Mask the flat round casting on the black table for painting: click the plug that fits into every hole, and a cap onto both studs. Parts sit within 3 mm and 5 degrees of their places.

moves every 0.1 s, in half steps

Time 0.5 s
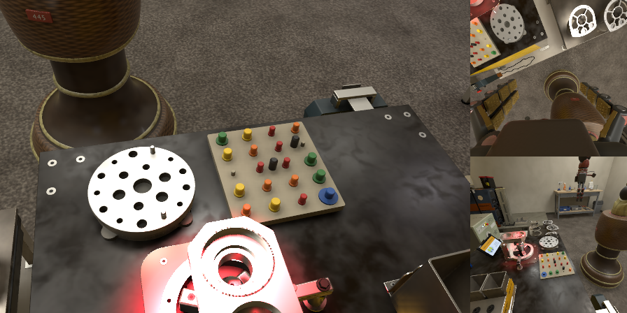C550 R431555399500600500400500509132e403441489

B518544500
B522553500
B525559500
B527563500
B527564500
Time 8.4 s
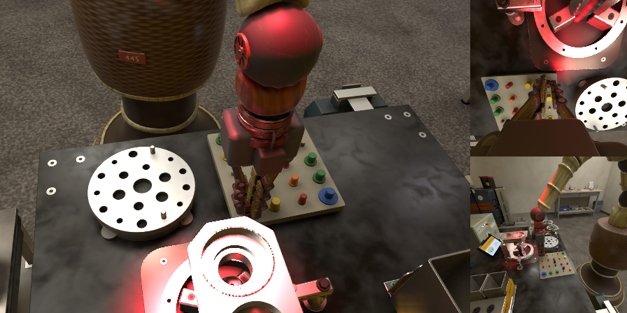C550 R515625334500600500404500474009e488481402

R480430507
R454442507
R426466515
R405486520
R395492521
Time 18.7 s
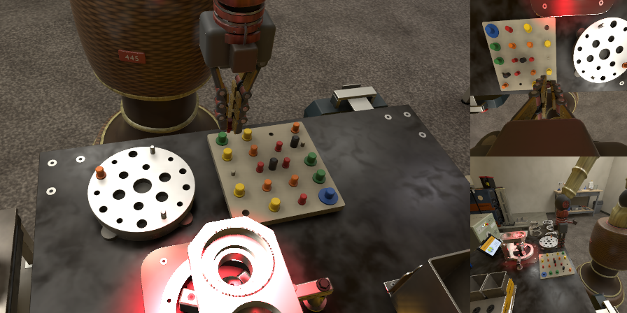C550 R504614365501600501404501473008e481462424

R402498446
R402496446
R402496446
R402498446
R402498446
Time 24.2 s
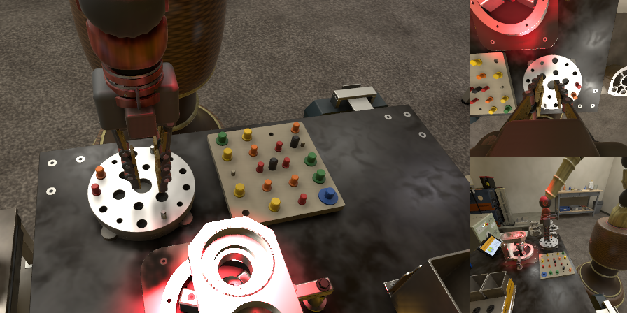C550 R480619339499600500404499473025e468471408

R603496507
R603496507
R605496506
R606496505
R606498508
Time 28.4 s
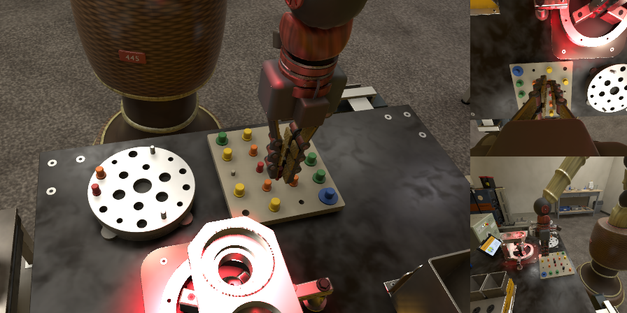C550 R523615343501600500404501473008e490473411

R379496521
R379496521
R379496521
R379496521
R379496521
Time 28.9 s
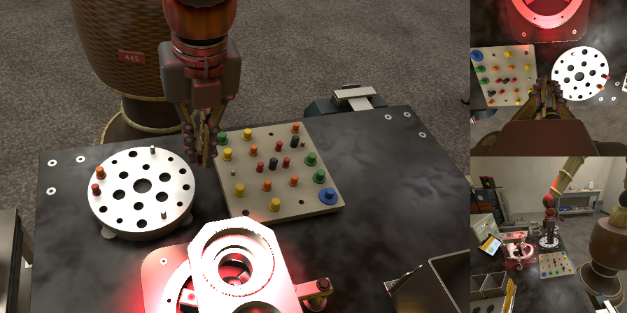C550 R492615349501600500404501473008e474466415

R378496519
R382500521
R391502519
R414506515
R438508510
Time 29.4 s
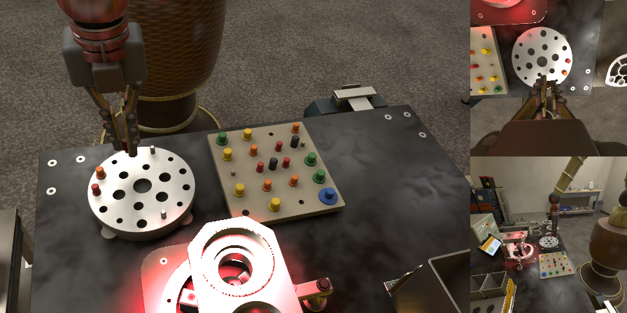C550 R465615353501600500404501474008e461464417

R464508507
R483504504
hold
R498496501
hold
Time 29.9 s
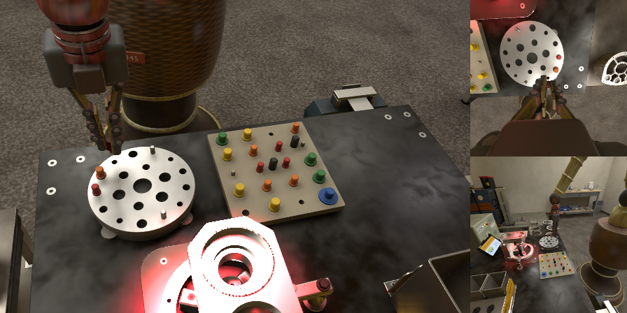C550 R460617354500600500404500473008e459464417

hold
hold
R498506501
R498514501
R498522501
R498524501
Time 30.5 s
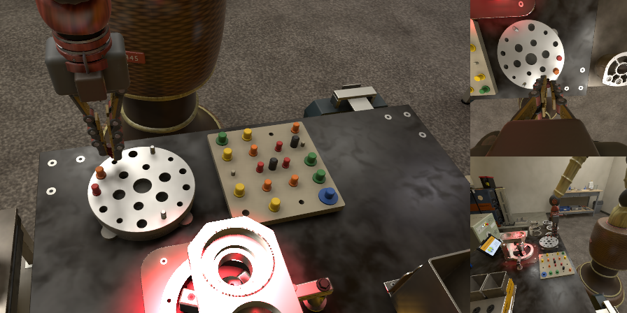C550 R460620354500600500404500473008e459466415

R500522503
R501514502
R500510500
R498510501
R497510503
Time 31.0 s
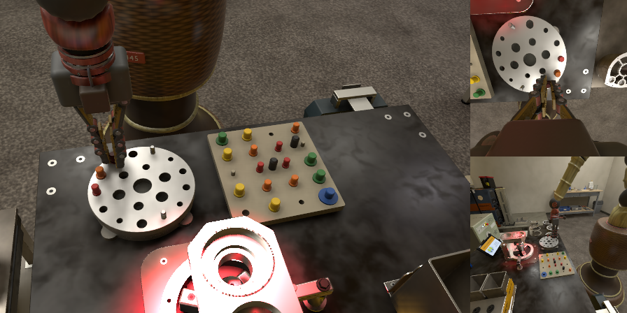C550 R461625354500600500404500473008e459469412

R498508501
R498506501
R498508501
R498508501
R498506501
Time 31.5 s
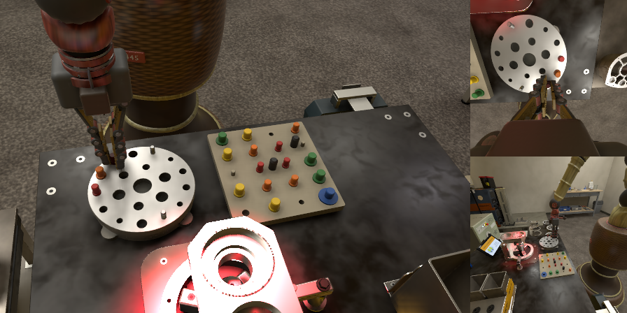C550 R461625354500600500404500473008e459470411

R498500501
R498494501
R498492501
hold
hold
R498492501500500500510
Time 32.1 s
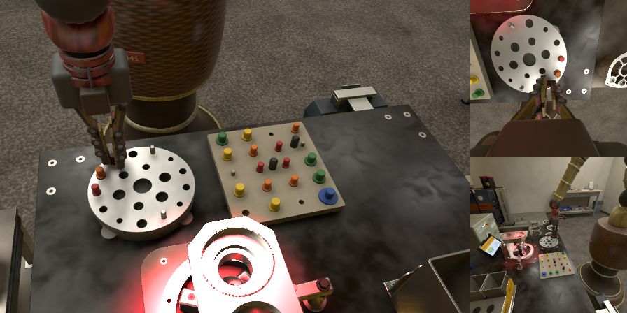C550 R461625354500600500404500473008e459469412

R498494501500500500508
hold
hold
hold
hold
hold
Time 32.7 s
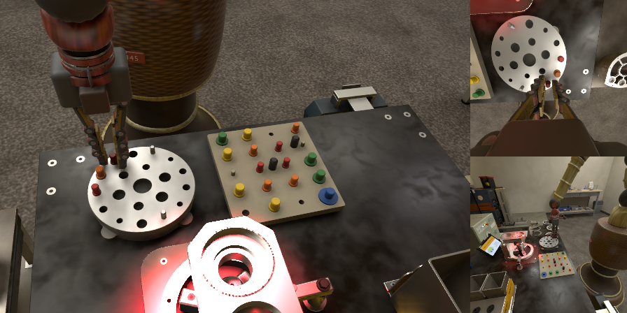C550 R461625354500600500404500473016e459469412

hold
hold
R500486503
R501474502499500498509
R508466501
R523468499500500500500
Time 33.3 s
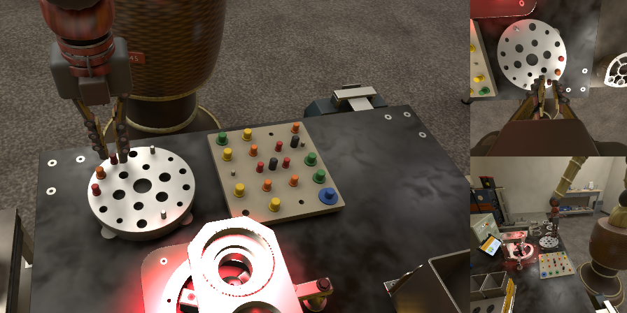C550 R462621354500600500404500474016e459467414

R554478496
R584488492
R604496493
R610496491
R611498492
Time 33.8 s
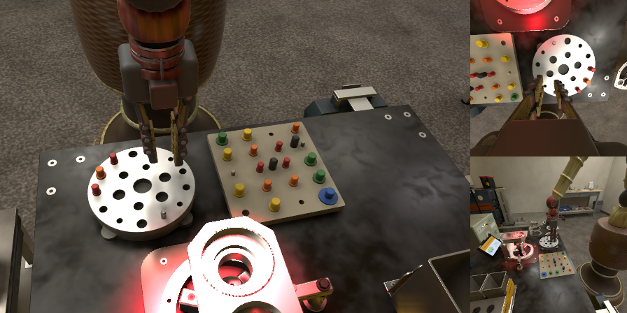C550 R482619352499600500404499474025e470467414

R612498490
R612496490
R612496490
R606502492
R599508493
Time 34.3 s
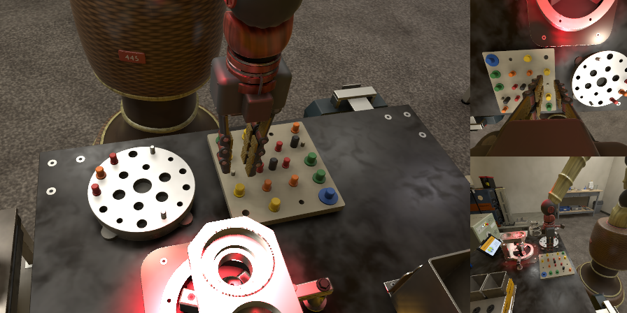C550 R513619348499600500404499474025e485471412

R579512494
R557516496
R530514498
R511508501
R500500500
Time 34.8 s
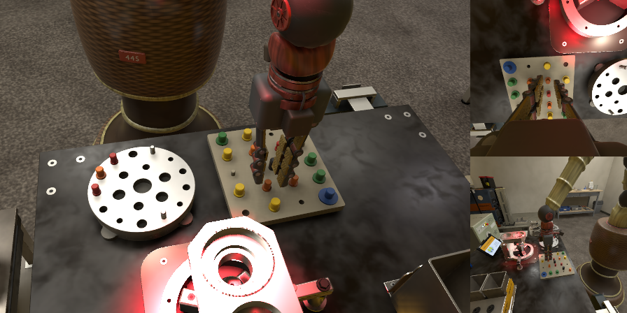C550 R524623347500600500404500473025e492476410

hold
R498496501
hold
hold
R500504503
R500512503
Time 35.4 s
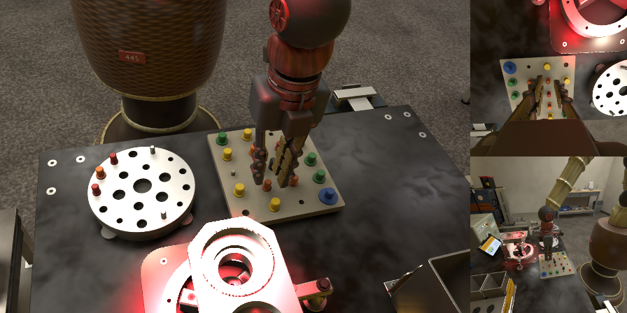C550 R524624347500600500404500473025e492477410

R500512503
R498506501
R497506503
R497512503
R500512503
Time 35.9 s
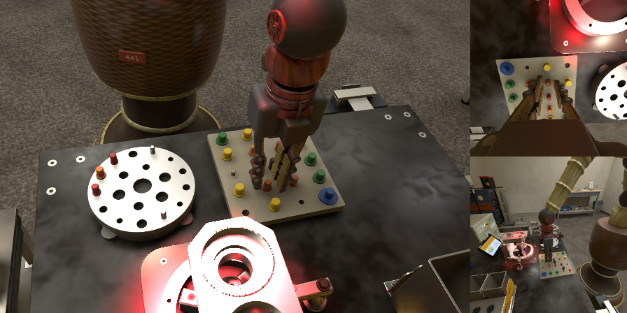C550 R524628347500600500404500473025e493479408

R500510503500500500476
R498504501
hold
R498498501
hold
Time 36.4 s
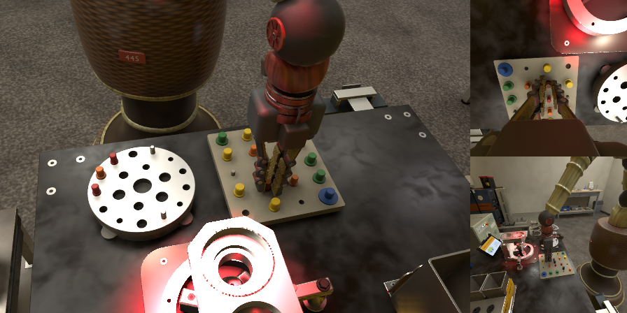C550 R524629347500600500404500473012e494480407

hold
hold
hold
hold
R498478501
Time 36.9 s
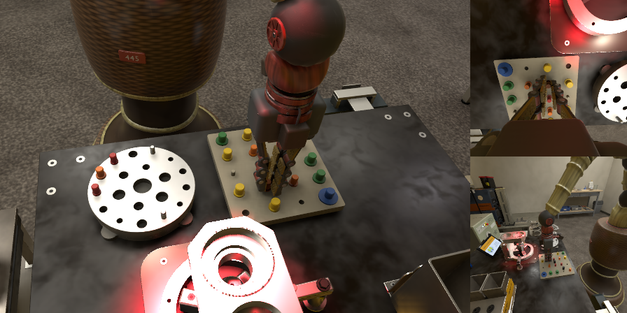C550 R524629347500600500404500473009e494480407

R497456503
R493432498
R482428497
R454442489
R422466482
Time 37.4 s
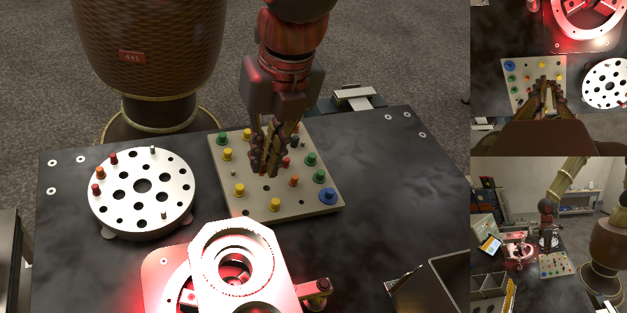C550 R520616346500600500404500473009e489472412

R397486474
R386492470
R382496471
R383496473
R383498473
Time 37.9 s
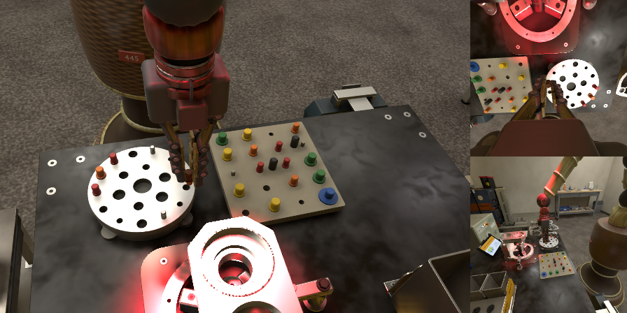C550 R489614338501600500404501473009e474470409

R385498472
R387500472
R394502474
R415506480
R439508486
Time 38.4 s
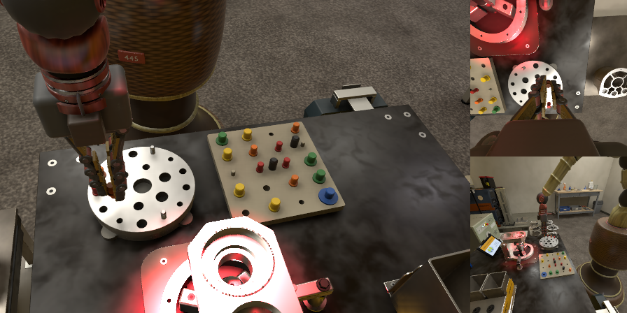C550 R464616332501600500404501474009e461472405

R466506494
R486502499
hold
hold
hold
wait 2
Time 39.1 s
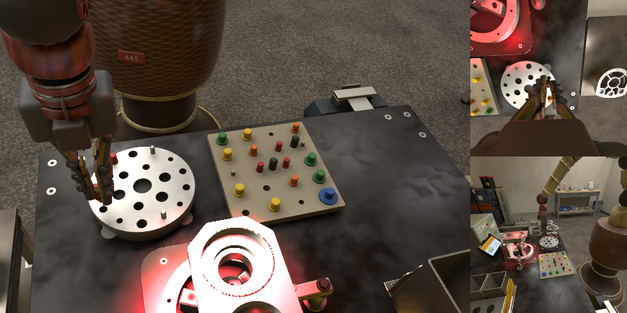C550 R461617331500600500404500473009e460473404

R498504501
R498514501
R497522503
R496524501
R497520503
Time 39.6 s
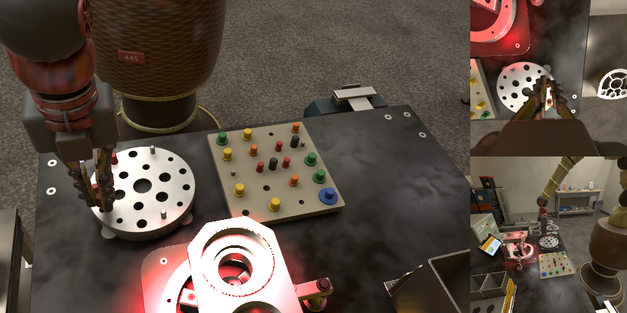C550 R461621331500600500404500473009e459475402

R498516501
R500510500
R498510501
R500510503
R500510503499500498500
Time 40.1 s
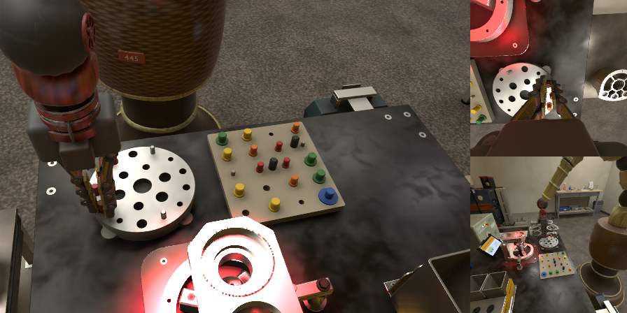C550 R461625331500600500404500473009e460478400

R500508503
R500510503
hold
hold
R500502503
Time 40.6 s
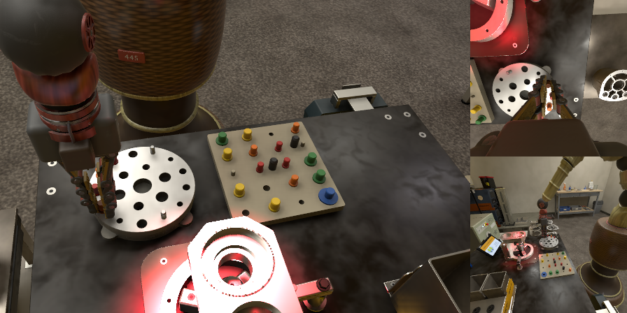C550 R461625331500600500404500473009e459478400

R500494503
hold
R500492503
hold
hold
R498494501500500500510
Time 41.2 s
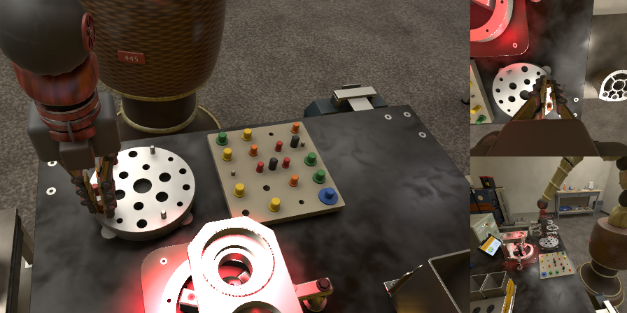C550 R461625331500600500404500473009e459477401

R498494501500500500508
hold
hold
hold
hold
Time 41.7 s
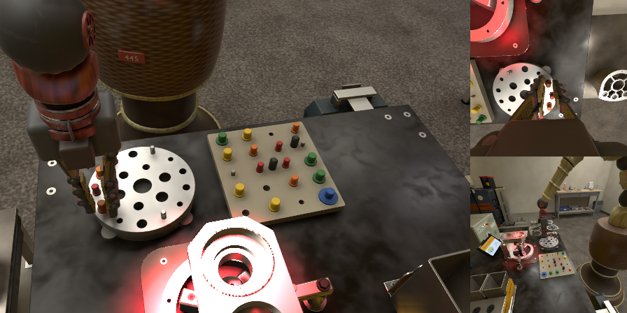C550 R461625331500600500404500473017e459477401

R500498503
hold
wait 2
R498486501500500500507
R500476503
R506466510
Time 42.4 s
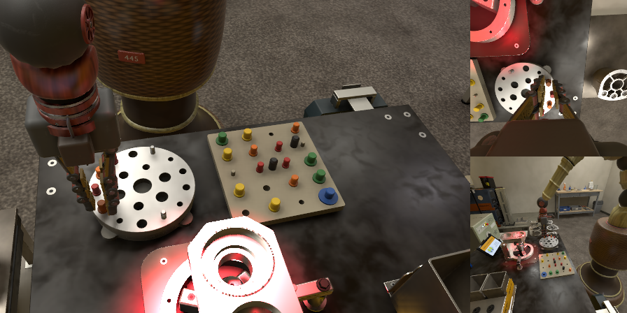C550 R461622331500600500404500473017e460476402

R517468520
R538476539500502500500
R557488559500504500500
R571496571
R575496573502504499500
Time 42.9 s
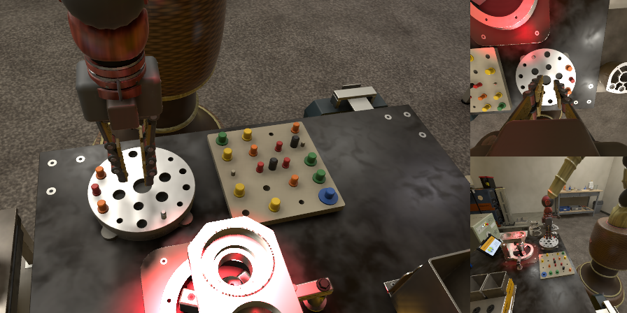C550 R474619344499600499403499475024e465470409

R573496574
R573496574500504497500
R573496574
R575498573502502499500
R573502572502502499500
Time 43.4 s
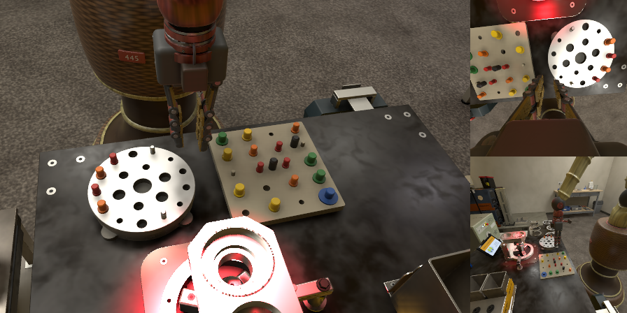C550 R493619362500600500402499478024e475465419

R568506565502504499500
R552514556
R536518540
R519516523500502497500
R508508509
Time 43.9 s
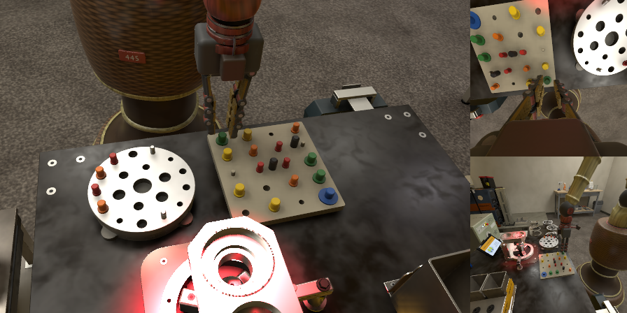C550 R504623372500600500402500480024e482465423

hold
hold
hold
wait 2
R500504503
R503512503
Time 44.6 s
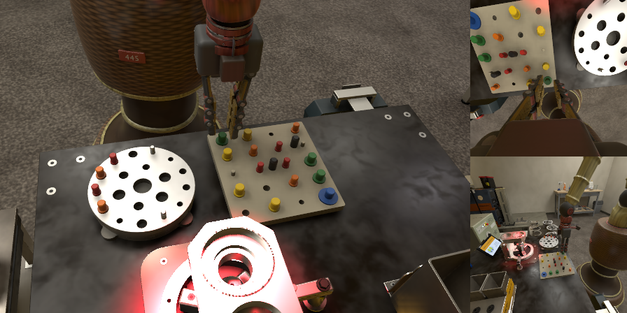C550 R504624372501600500402500480024e482466422

R501512504
R500506503
R497506503
R497512503
R498514501
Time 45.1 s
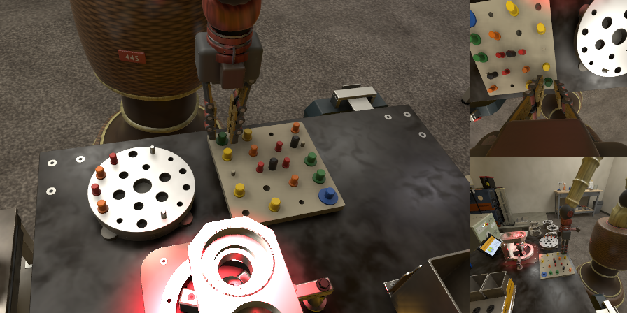C550 R504627372500600500402500480024e483468420

R500510500500500500476
R500504500
hold
R497498503
hold
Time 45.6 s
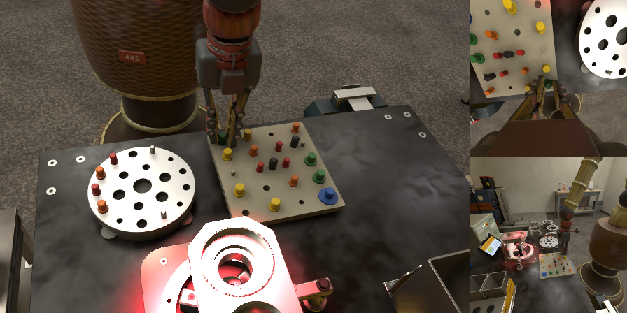C550 R504629372500600500402500480015e484469419

hold
hold
hold
hold
R500478503
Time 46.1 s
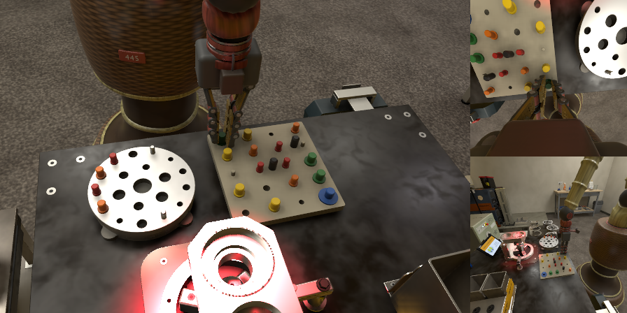C550 R504629372500600500402500480013e484469419

R498458501
R496434498
R485430492
R464442470500502500500
R441464448
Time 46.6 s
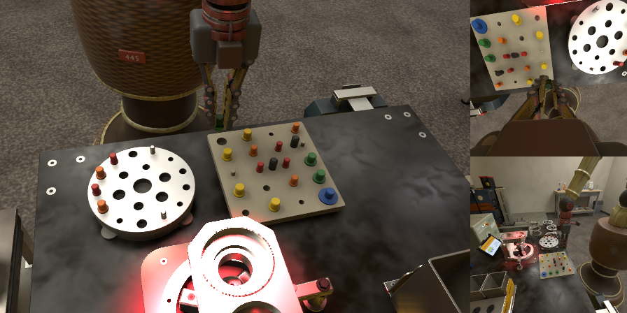C550 R501616370501600499402501481013e479462426

R421484431501504502500
R411492423
R409498423498504501500
R410498424498504501500
R413500427498506501500
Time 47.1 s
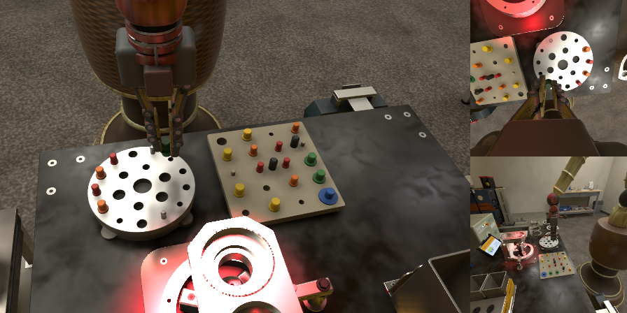C550 R482614353501600501401501483013e468465416

R419502432
R435506448497504503500
R454508461
R475506479
R488502492
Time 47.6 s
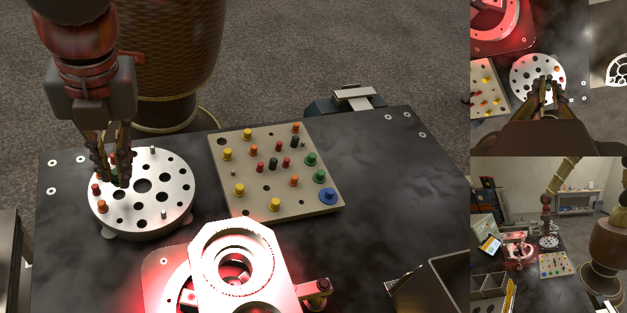C550 R466616339501600500401501487013e462470408

hold
hold
hold
R498498501
hold
hold
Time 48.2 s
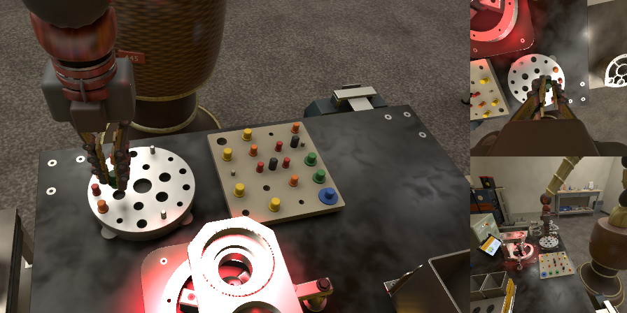C550 R465617338500600500401500487013e462470408

hold
R498504501
R500514500
R500522500
R500524500
R498520501
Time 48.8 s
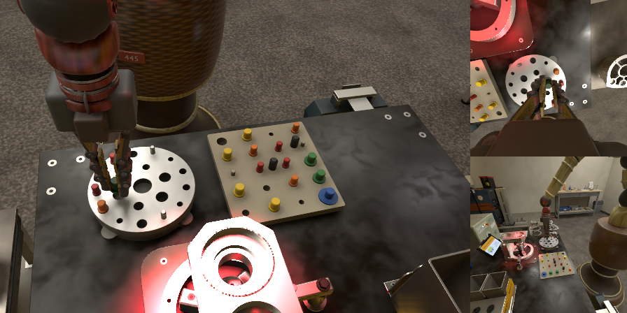C550 R466621338500600500401500487013e462473406

R498514501
R498510501
R500510503
R500510503
R498510501
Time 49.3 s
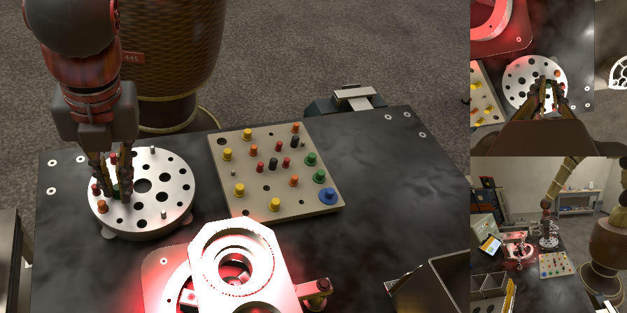C550 R466625338500600500401500487013e462475404

R498508501
R498510501
R498508501500502500500
hold
R498500501
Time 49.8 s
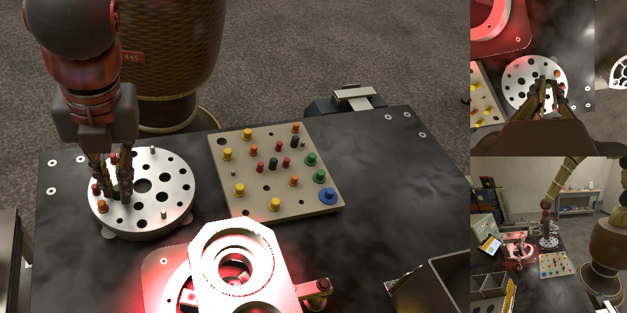C550 R466625338500600500401500488013e462475403

R498494501
R498492501
hold
hold
R498494501500500500510
R498494501500500500507
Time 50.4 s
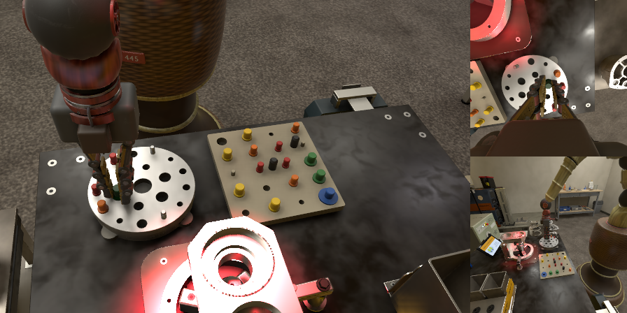C550 R466625338500600500401500488013e462475404

hold
hold
hold
hold
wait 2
R500486503500500500504
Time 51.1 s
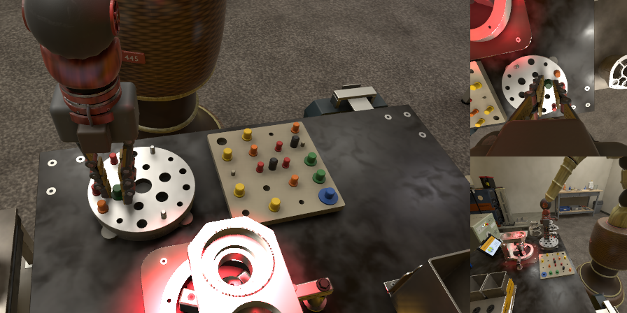C550 R466625338500600500401500488020e462475404

R500476503
R508468506
R520468517500498500500
R546476529500496500500
R569488544
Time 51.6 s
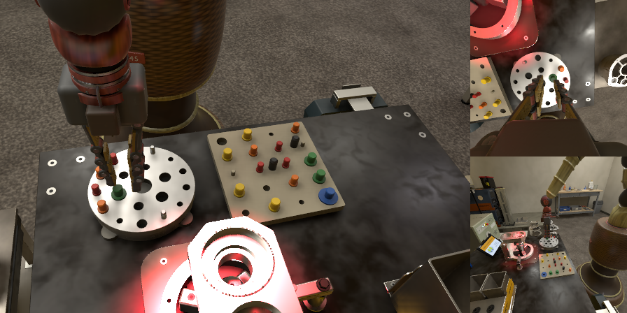C550 R470619341500600500401500486024e464470408

R584496553500496500500
R587496557
R587496557500496497500
R587496557500496497500
R585500554502496499500
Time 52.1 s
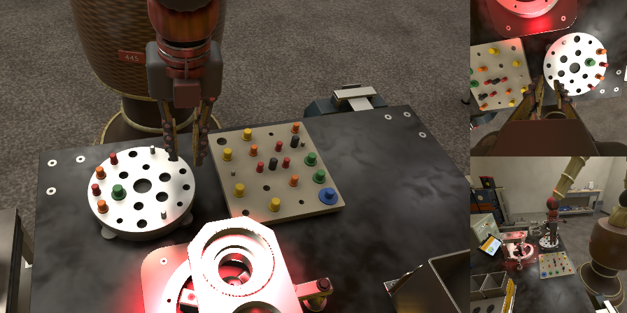C550 R492619354500600499401500483024e475467416

R579508551502496499500
R563516541502496499500
R544520531
R523514518500498497500
R508506509
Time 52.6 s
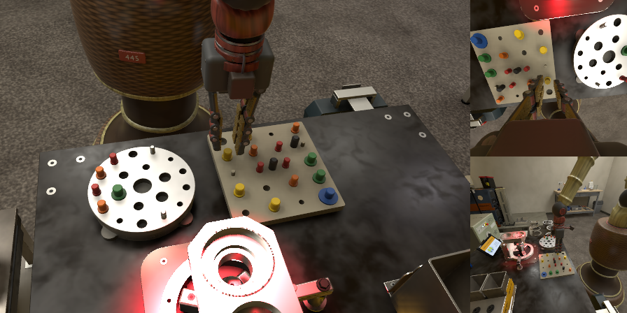C550 R507623363499600500402499481024e484468418

R500500503
hold
hold
hold
hold
R498504501
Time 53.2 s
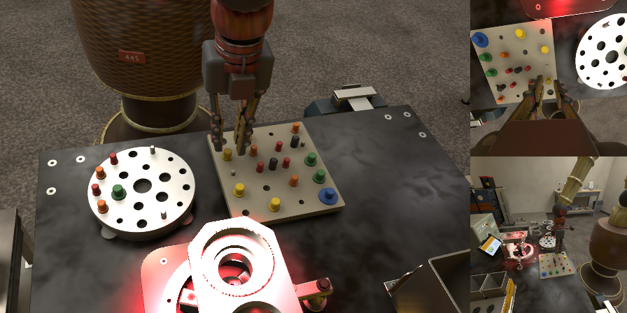C550 R507623363500600500402500480024e484468418

R498512501
R497512503
R498506501
R498506501
R500512503
